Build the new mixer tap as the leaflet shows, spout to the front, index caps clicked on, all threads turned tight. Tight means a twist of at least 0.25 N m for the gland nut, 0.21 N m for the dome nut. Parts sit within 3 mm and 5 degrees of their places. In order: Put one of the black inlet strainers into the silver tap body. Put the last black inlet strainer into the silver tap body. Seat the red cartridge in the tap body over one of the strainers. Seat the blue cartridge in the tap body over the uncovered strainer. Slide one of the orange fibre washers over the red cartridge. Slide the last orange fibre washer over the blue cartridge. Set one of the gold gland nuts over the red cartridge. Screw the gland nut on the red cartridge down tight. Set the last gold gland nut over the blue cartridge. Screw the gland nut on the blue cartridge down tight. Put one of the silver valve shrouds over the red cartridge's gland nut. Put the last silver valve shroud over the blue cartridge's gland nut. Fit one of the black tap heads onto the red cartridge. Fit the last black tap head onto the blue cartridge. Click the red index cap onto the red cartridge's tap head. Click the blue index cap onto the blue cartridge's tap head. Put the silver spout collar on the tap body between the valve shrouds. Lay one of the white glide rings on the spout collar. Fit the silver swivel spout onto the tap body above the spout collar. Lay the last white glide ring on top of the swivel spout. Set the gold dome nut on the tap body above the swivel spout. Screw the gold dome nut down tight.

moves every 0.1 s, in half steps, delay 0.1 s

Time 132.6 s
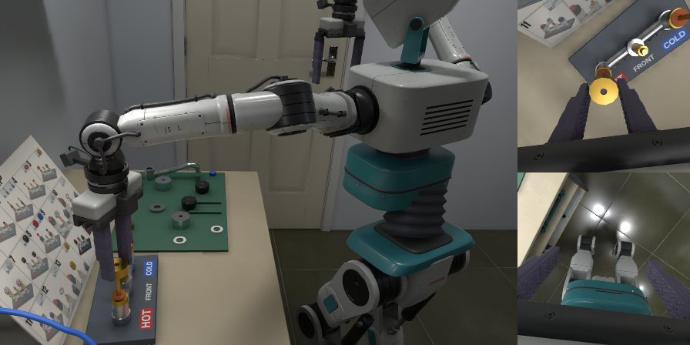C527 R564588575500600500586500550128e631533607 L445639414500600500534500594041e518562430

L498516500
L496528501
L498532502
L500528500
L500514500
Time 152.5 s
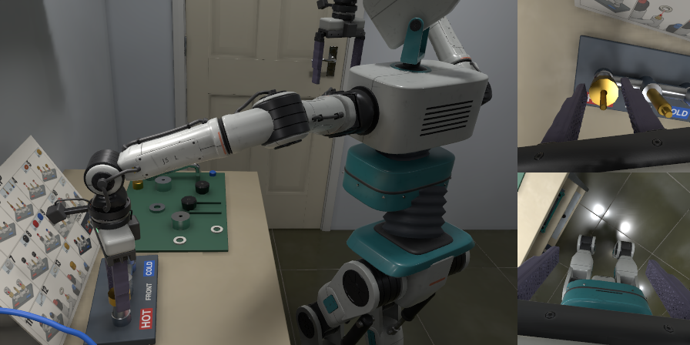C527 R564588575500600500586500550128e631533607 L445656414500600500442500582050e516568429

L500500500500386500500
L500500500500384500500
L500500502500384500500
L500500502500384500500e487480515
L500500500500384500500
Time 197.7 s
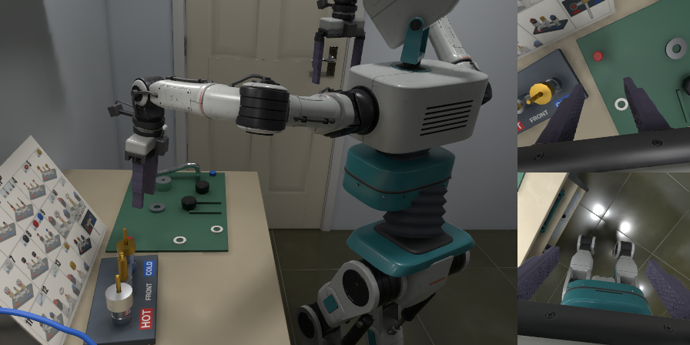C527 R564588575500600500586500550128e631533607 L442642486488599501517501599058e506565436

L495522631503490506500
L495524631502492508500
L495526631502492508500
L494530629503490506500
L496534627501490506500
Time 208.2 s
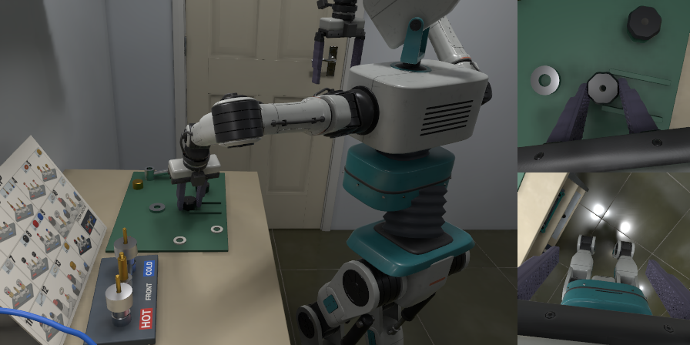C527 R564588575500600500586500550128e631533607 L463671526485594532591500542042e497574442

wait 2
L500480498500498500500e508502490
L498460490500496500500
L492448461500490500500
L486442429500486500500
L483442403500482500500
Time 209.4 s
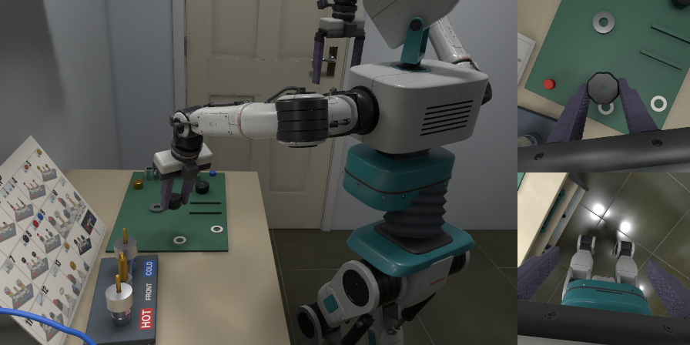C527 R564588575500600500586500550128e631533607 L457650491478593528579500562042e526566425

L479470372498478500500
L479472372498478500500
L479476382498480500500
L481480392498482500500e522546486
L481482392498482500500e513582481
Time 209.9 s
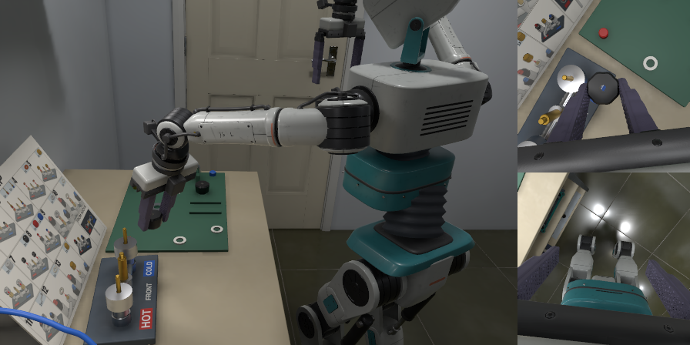C527 R564588575500600500586500550128e631533607 L451641456473593524565500576042e541566421

L479484380498480500500e502560489
L480486376498480500500
L481488381498480500500
L482496404498482500500
L486504436498488500500
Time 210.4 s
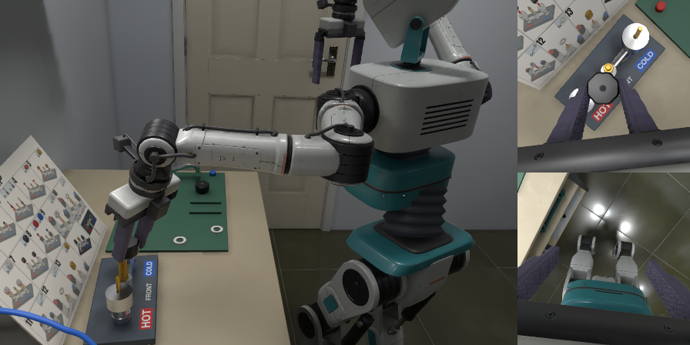C527 R564588575500600500586500550128e631533607 L447637424470593519550499586042e542578419

L493506465498494500500
L497504486
hold
hold
hold
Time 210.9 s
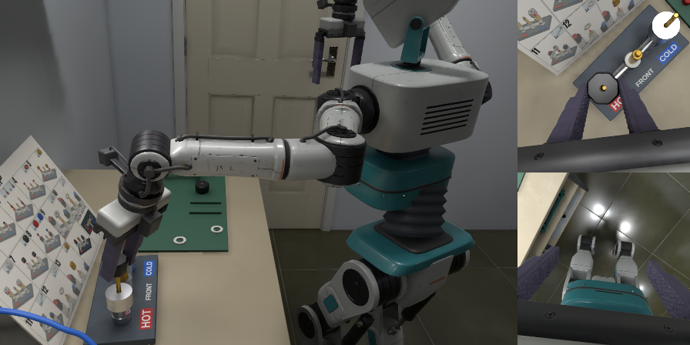C527 R564588575500600500586500550128e631533607 L445638414469594516545500589042e540579419

hold
hold
L498498502
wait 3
L500508500
L500516500
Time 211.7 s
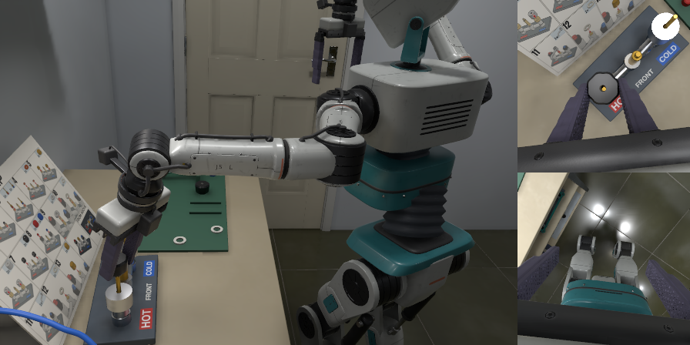C527 R564588575500600500586500550128e631533607 L445638414469594516546500589042e540579419

L500516500
L500514500
L502512500
hold
hold
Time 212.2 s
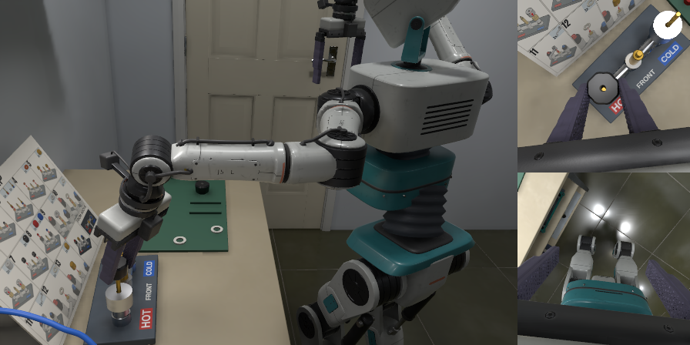C527 R565588575500600500586500550128e631533607 L445640414467593516545500589042e540580419

L502504500
L502498500
L502496498
hold
L500506500
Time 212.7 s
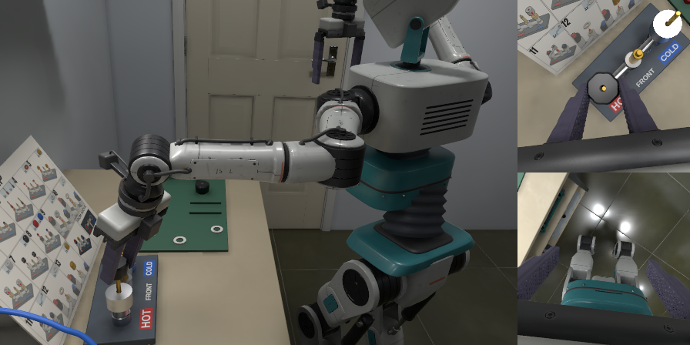C527 R564588575500600500586500550128e631533607 L445640414469594516545500589042e540580419

L500514500
hold
hold
L500500500
hold
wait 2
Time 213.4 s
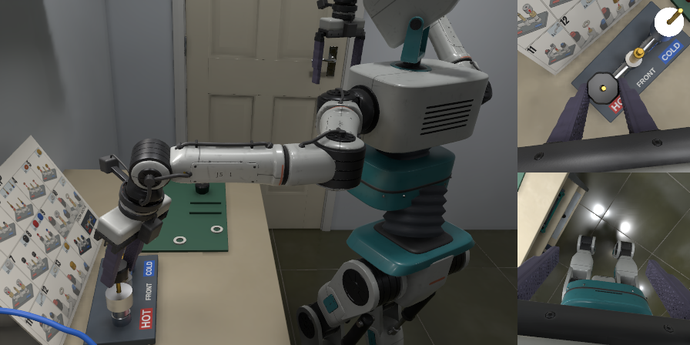C527 R564588575500600500586500550128e631533607 L445642414469594516545500589042e540581419

L500516500
L500532500
L500536500
L500532500500500500513
L500520500
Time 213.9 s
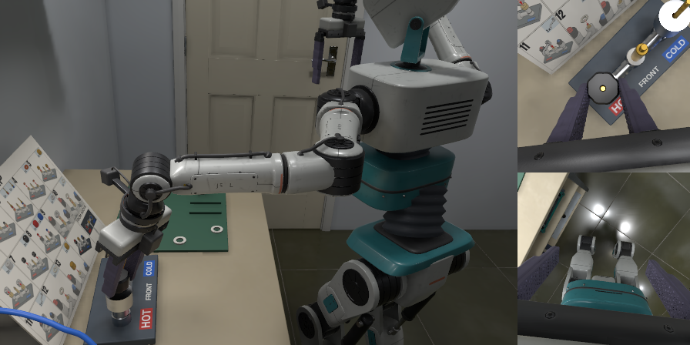C527 R564588575500600500586500550128e631533607 L445649414469593516545500589042e540584419

hold
hold
hold
hold
L498480502
L496456511
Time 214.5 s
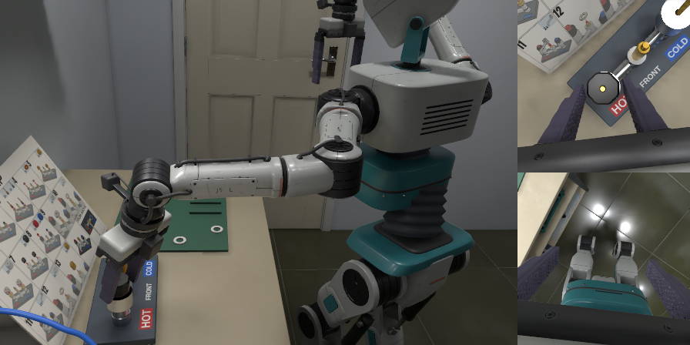C527 R564588575500600500586500550128e631533607 L445649414469594516545500589055e540584419

L495440540500498500500
L497436570498496498500
L501450600497490494500
L505470619496482491500
L508488629498478490500
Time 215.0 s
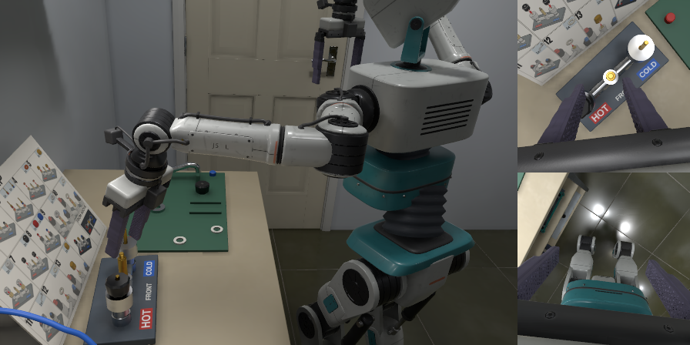C527 R564588575500600500586500550128e631533607 L445635432470595512540500592055e540575419

L513500630498476490500
L515508630498476490500
L515514630498478488500
L517520629500478488500
L519522629500478490500
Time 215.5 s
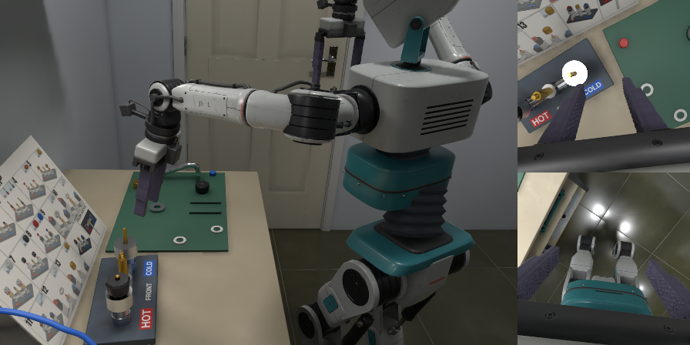C527 R564588575500600500586500550128e631533607 L448636468478598503519501598055e528564425

L521524628500476490500
L521528628502476487500
L523532628502478487500
L523532628502478489500
L524534626502476489500
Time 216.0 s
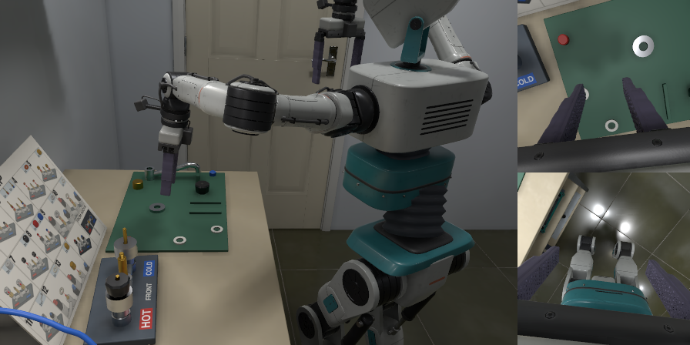C527 R564588575500600500586500550128e631533607 L454644504489599499498501600055e502566439

L528536625502476489500
L532538626502478489500
L536540623504480491500
L538542613503486493500
L541540598502494498500
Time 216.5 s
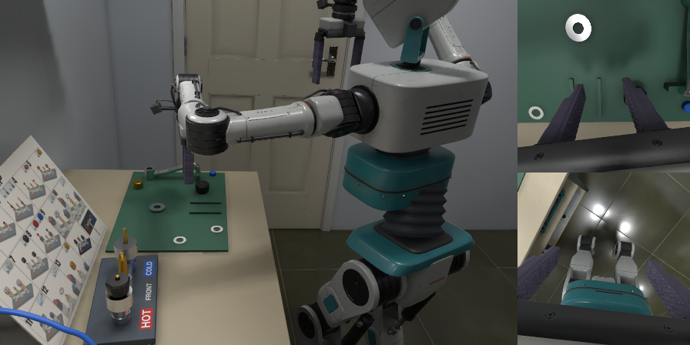C527 R564588575500600500586500550128e631533607 L463656541500600499476501597055e480593469

L538532568502498500500
L531520537
L517510513
L507504503
hold
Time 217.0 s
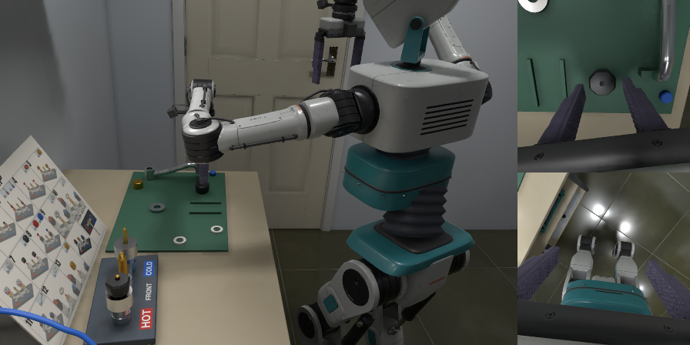C527 R564588575500600500586500550128e631533607 L470661551500600500475500597055e478599477

hold
hold
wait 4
L499512496
L499526494
L499536496
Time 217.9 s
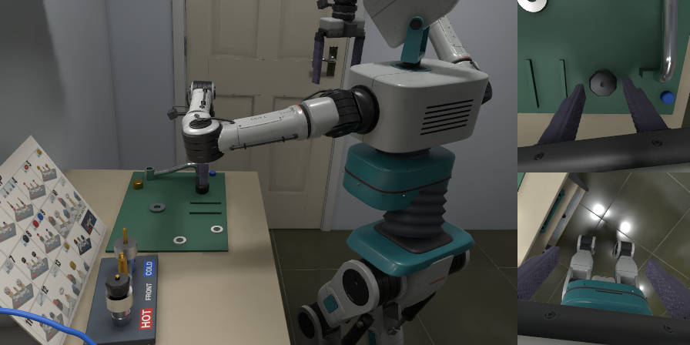C527 R564588575500600500586500550128e631533607 L470663551500600500475500597055e478599477

L500538500
L502536500
L500526500500500500482
L500514500
hold
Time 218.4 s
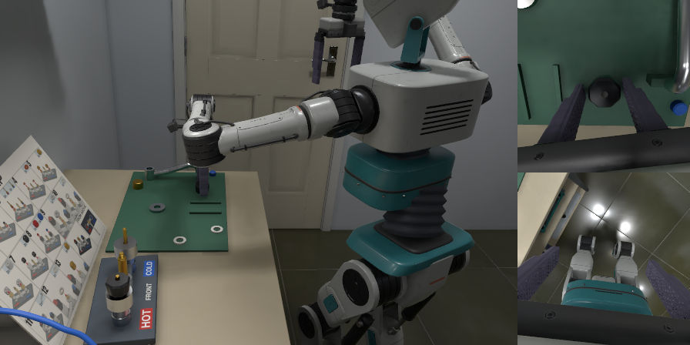C527 R564588575500600500586500550128e631533607 L470671551500600500475500597055e479601476

hold
hold
hold
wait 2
L500482500
L497462494500504500500
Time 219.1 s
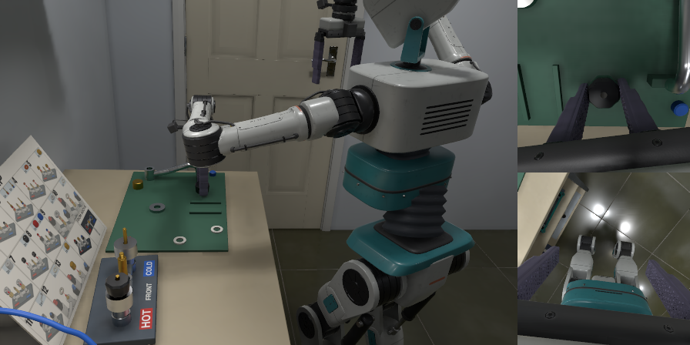C527 R564588575500600500586500550128e631533607 L470671550500600500475500597042e479601476

L488448470500510500500
L480442441500516500500
L474442415500520500500
L468448398500522500500
L465454391500522498500e543420416
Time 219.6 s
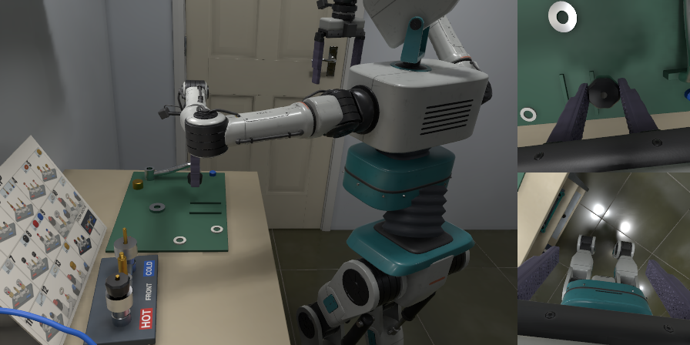C527 R564588575500600500586500550128e631533607 L465656536499600501489499599042e481590465

L462460389498522498500
L462464387498524500500
L464466385500524500500
L462468385500524500500
L462472385498524500500
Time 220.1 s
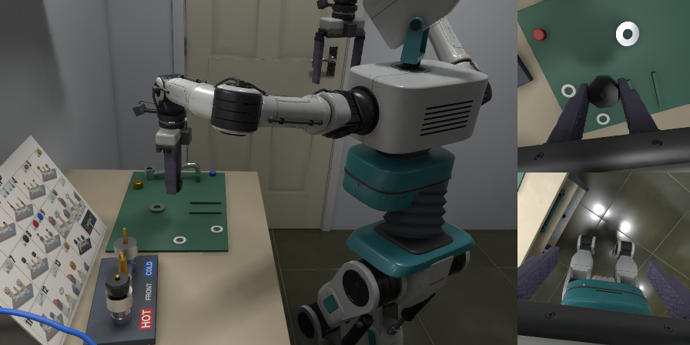C527 R564588575500600500586500550128e631533607 L455646504500600501511499599042e496569444

L462474385498524500500e544482465
L462476385498524500500
L461480383498524500500
L462482385498524500500
L465486393498522500500
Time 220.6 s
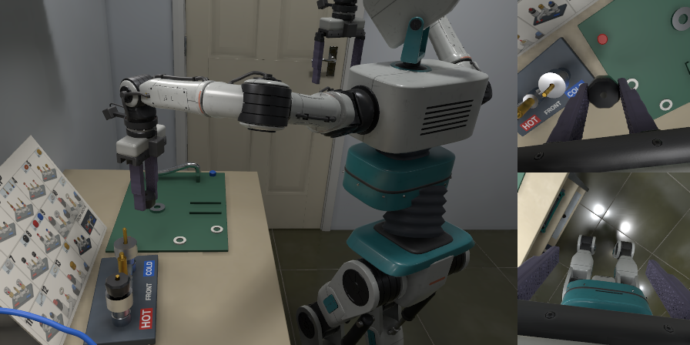C527 R564588575500600500586500550128e631533607 L443639469500600501535499594042e510563434

L470492406498520500500
L477500433498514500500
L486508460498508500500
L492506481
L497502494498502500500
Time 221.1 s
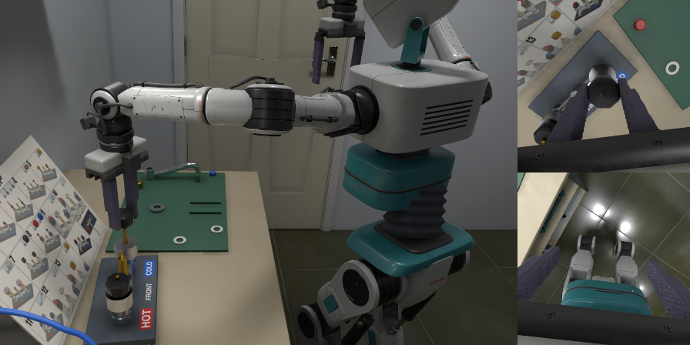C527 R564588575500600500586500550128e631533607 L438639452500600500545499589042e511565433

hold
hold
hold
hold
L503504504
L503508504
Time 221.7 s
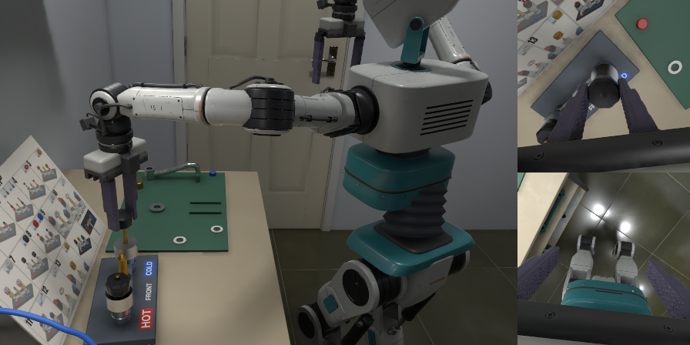C527 R564588575500600500586500550128e631533607 L438639452500600500546500589042e510565434

L500506502
L500506502
L500510500
L500512500
L500508500
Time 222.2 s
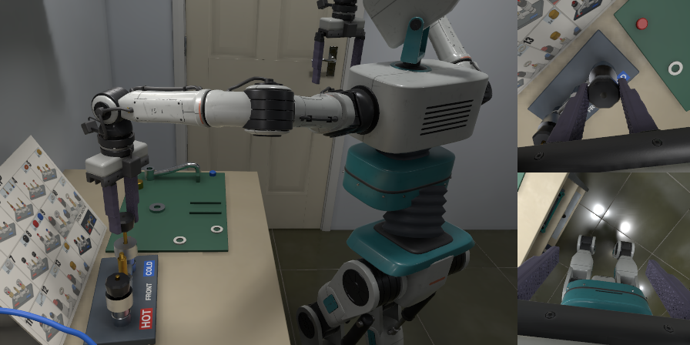C527 R564588575500600500586500550128e631533607 L438642453500600500545500589042e510565433

hold
L500500500
hold
L500504500
L500516500
L500530500
L500536500
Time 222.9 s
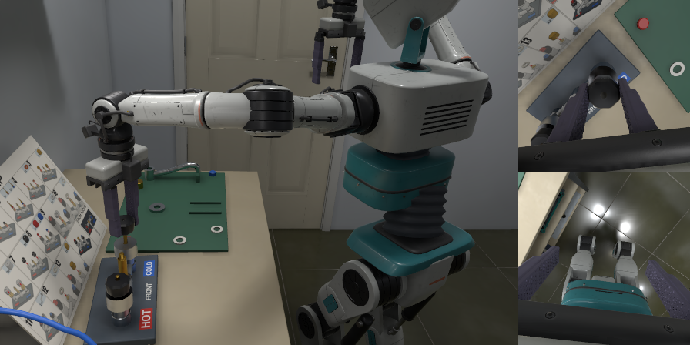C527 R564588575500600500586500550128e631533607 L438644453500600500545500589042e510566433

L500532500500500500513
L500518500
L500506500
hold
hold
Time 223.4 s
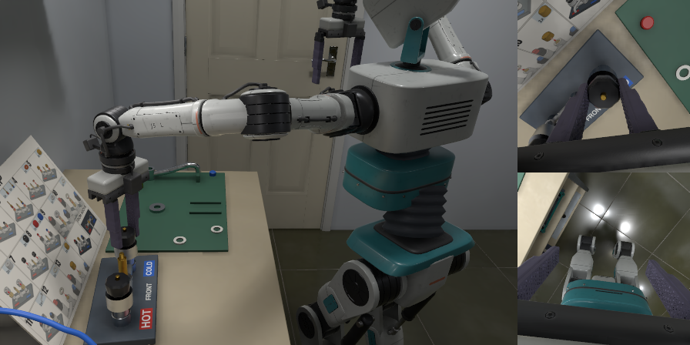C527 R564588575500600500586500550128e631533607 L438650453500600500545500589043e509567434

hold
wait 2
L500480500500498500500
L498458502500494500477
L497440515500484500500
L494436534500476500500
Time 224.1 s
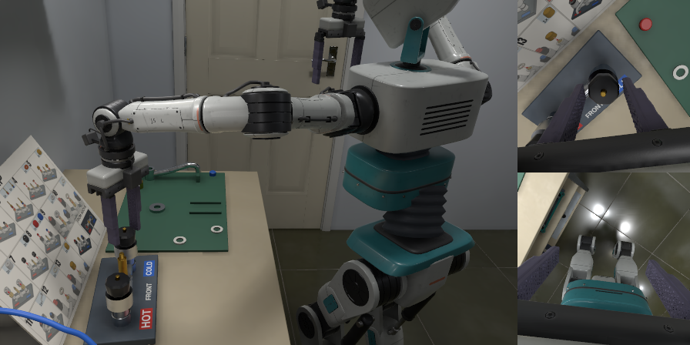C527 R564588575500600500586500550128e631533607 L438646453500600500544500590055e510566434

L487464558500472500500
L481502579500470500500
L479546590500464500500
L480578587500460500500
L483592570502462500500
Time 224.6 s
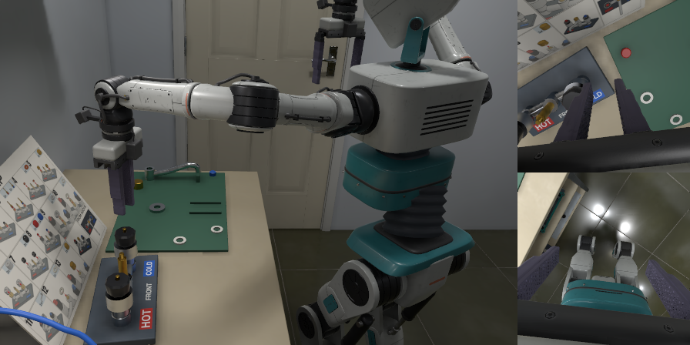C527 R564588575500600500586500550128e631533607 L434641470500600499517501599032e502566439

L487592549502466502500
L495572525500474502500
L500548510500484500500
L498522502
L498506500500498502500
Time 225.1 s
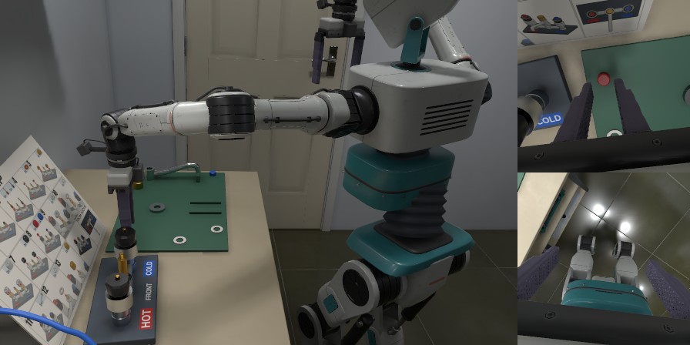C527 R564588575500600500586500550128e631533607 L431662482500600500489500599032e494573446

L500500500
hold
L500502500
L500510500
L500518498
